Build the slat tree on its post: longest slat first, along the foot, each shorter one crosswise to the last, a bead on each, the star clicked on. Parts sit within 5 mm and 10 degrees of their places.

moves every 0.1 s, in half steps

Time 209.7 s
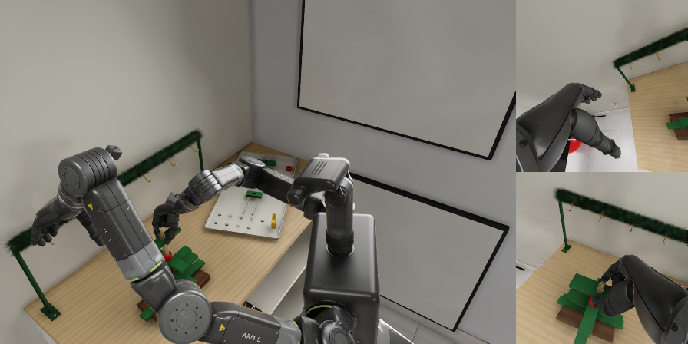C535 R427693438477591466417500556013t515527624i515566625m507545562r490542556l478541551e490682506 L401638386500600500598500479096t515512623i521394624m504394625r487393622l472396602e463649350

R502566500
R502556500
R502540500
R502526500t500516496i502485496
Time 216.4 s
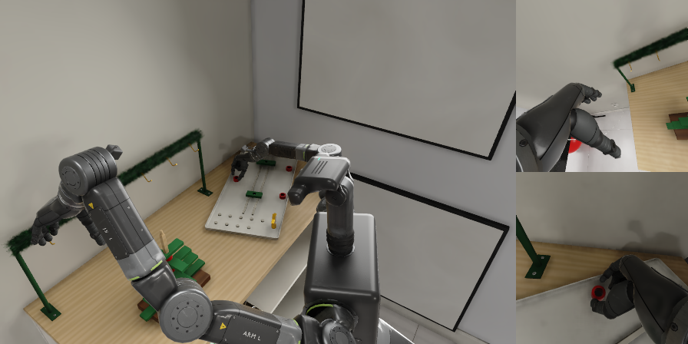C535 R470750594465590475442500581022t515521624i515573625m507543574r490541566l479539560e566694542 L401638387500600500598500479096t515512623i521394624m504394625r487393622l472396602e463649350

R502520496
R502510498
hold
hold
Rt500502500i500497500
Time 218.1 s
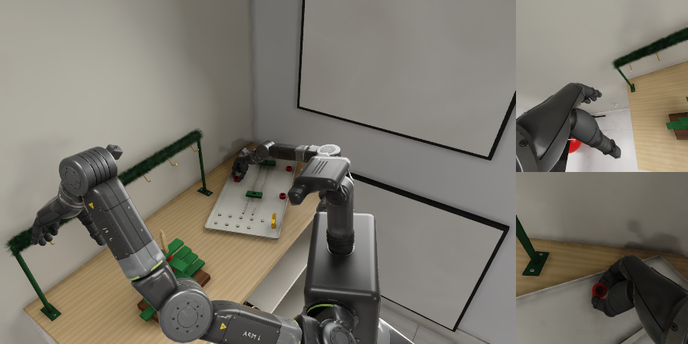C535 R471752594465591475442500581013t515526624i515565626m507543569r490541561l479540555e566695542 L401637387500600500598500479096t515512623i521394624m504394625r487393622l472396602e463649350

Rt501511497m500500497r500500497l500500498
R502486496
R502470496m500500497r500501497l500501498
R499446488500498500500
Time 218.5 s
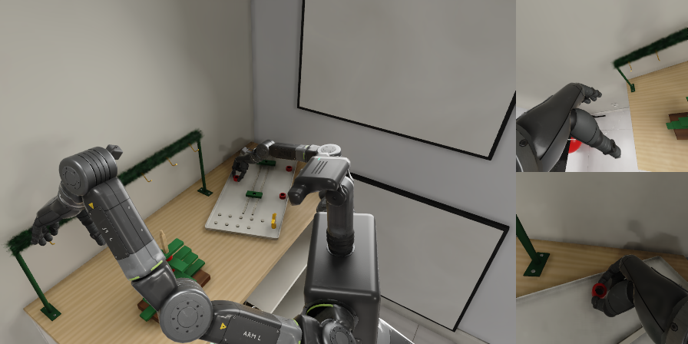C535 R471750594465591475442500581013t515526624i515565625m507543566r490541558l479540553e566694542 L401638387500600500598500479096t515512623i521394624m504394625r487393622l472396602e463649350

R493428471500496500500
R487420447500492500500m500501498r499501498l500501499
R479422422500490500500
R475430403500488500500
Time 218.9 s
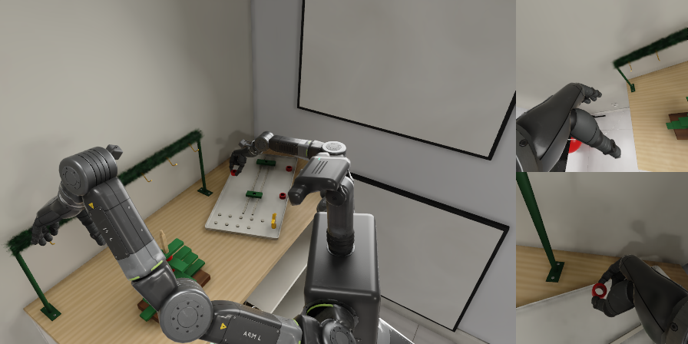C535 R468737585466591474438500579014t515526624i515565625m507544563r490542556l478542551e570691542 L401637386500600500598500479096t515512623i521394624m504394625r487393622l472396602e463649349

R472434395500486500500
R472442393500486500500
R470444391500486500500
R470446389498486500500
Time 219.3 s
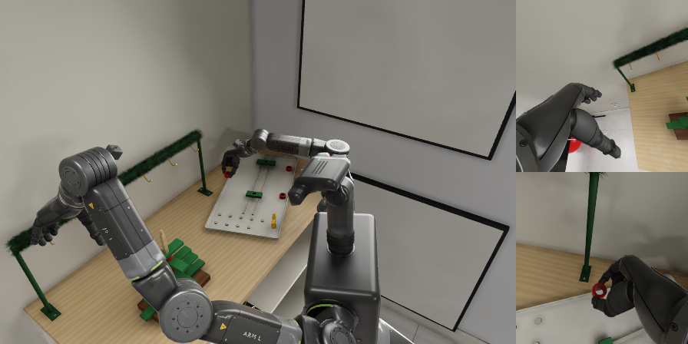C535 R463726565469591472432499573014t515526624i515565625m507544563r490542556l478542551e571689542 L401638386500600500598500479096t515512623i521394624m504394625r487393622l472396602e463649350

R470448389498484500500
R470448389498484500500
R470450389500484500500
R470450389500484500500
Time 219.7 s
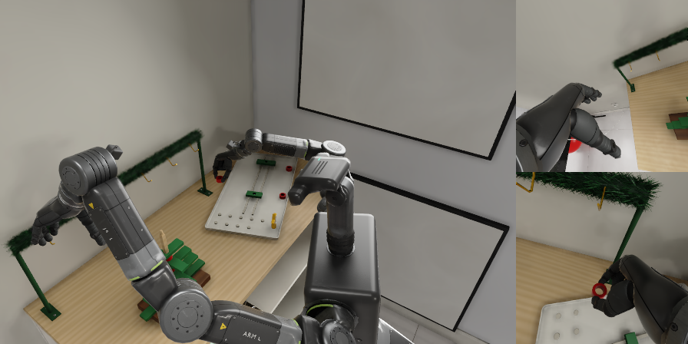C535 R457716544472591468425500566014t515526624i515565625m507544563r490542556l478542551e566691543 L401638386500600500598500479096t515512623i521394624m504394625r487393622l472396602e463649350

R470450387500484500500
R470448387500486500500e440508502
R470450389498486500500e430504497
R470450387500484500500
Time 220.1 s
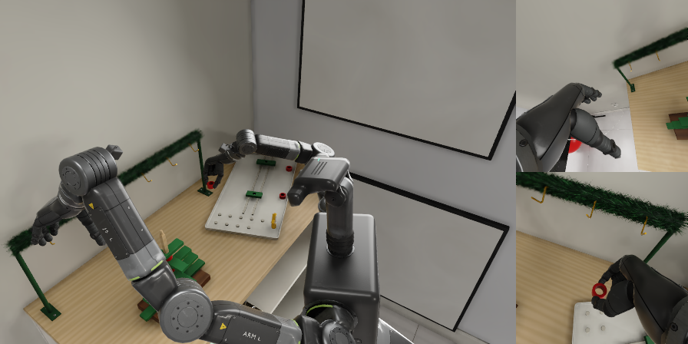C535 R451707523475591466419500559014t515526624i515565625m507544563r490542556l478542551e554693543 L401638387500600500598500479096t515512623i521394624m504394625r487393622l472396602e463649350

R470450387500484500500
R472452387500484500500
R470450389498486500500
R470450387498486500500e406486475
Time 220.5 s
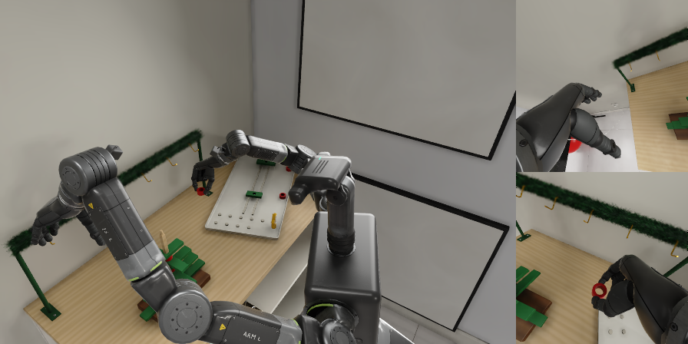C535 R445698501479591463413500550014t515526624i515565625m507544563r490542556l478542551e537694540 L401638386500600500598500479096t515512623i521394624m504394625r487393622l472396602e463649349

R470450387500486500500
R470452387500484500500
R470452387500484502500
R470454387500486502500
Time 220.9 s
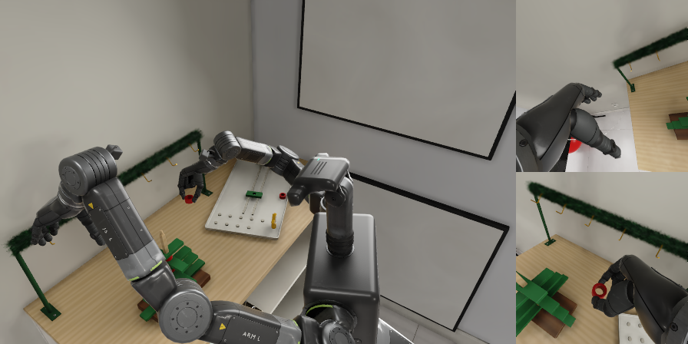C535 R439689480483590461409500541014t515526624i515565625m507544563r490542556l478542551e519689533 L401637386500600500598500479096t515512623i521394624m504394625r487393622l472396602e464649350

R470456387500486500500t502511497r500501500
R470458387500486500500
R469462385500486500500e426462433
R470468389500486502500
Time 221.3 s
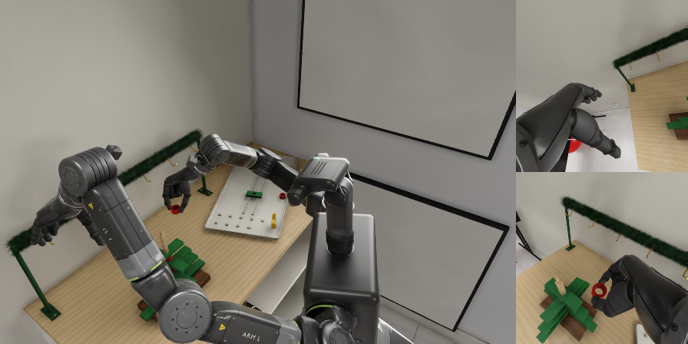C535 R433681458487591460405500532014t516526624i515565625m507544563r490543556l478542551e502683521 L401638386500600500598500479096t515512623i521394624m504394625r487393622l472396602e464649350

R472478395500488502500
R476488413500490502500
R482494432500492500500
R490496459
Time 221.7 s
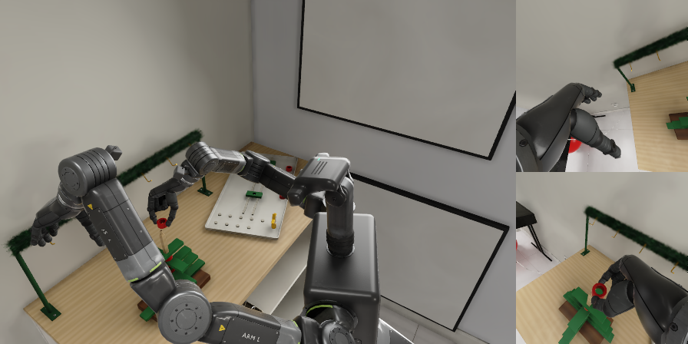C535 R428678440489591459403500525014t516526624i515565625m507544563r490543556l478542551e493679509 L401638386500600500598500479096t515512623i521394624m504394625r487393622l472396602e463649349

hold
hold
hold
R502498500
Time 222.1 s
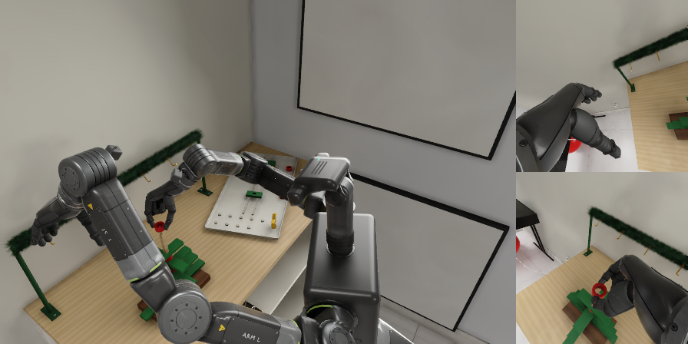C535 R427678438490591459403500525014t516526624i515565625m507544563r490543556l478542551e492679508 L401637386500600500598500479096t515512623i521394624m504394625r487393622l472396602e463649349

hold
R502502500
R502506502498500498500
R504508502
R502508502
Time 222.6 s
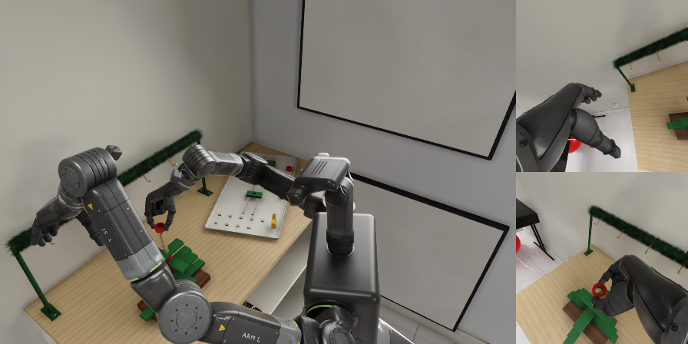C535 R427680438491590458403501525014t516526624i515565625m507544563r490543556l478542551e492680508 L401638386500600500598500479096t515512623i521394624m504394625r487393622l472396602e463649349

R504510500
R502512500
R502510500
R502510500
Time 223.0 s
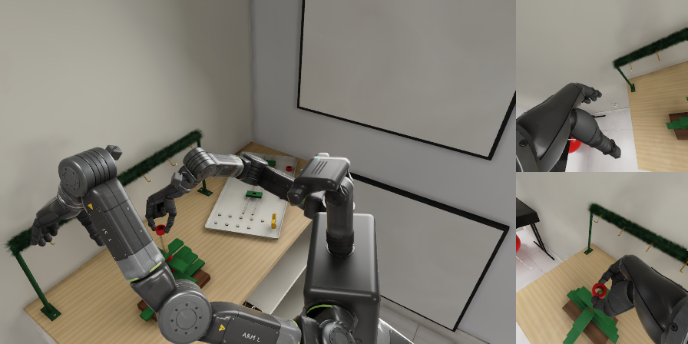C535 R427682438491590458403501525014t516526624i515565625m507544563r490543556l478542551e492681509 L401638386500600500598500479096t515512623i521394624m504394625r487393622l472396602e463649349

R502510500
R502512500
R502510500
R502512498
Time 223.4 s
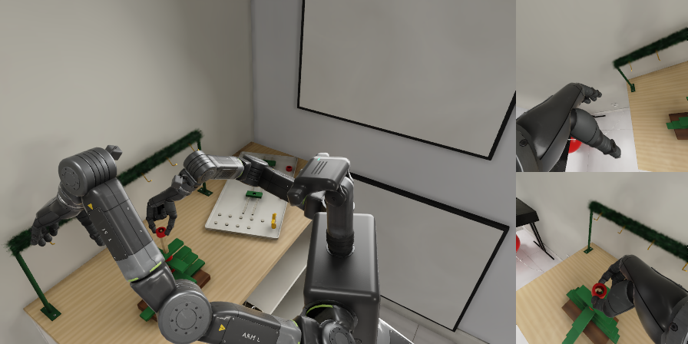C535 R427684438491590458403501525014t516526624i515565625m507544563r490543556l478542551e492683509 L401638386500600500598500479096t515512623i521394624m504394625r487393622l472396602e463649349

R502510498
hold
hold
hold
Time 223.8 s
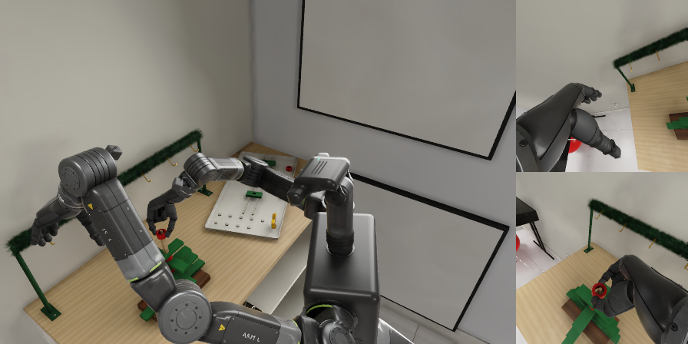C535 R427686438491590458403501525014t516526624i515565625m507544563r490543556l478542551e492684509 L401637386500600500598500479096t515512623i521394624m504394625r487393622l472396602e463649349

hold
hold
R504498500
R504500502
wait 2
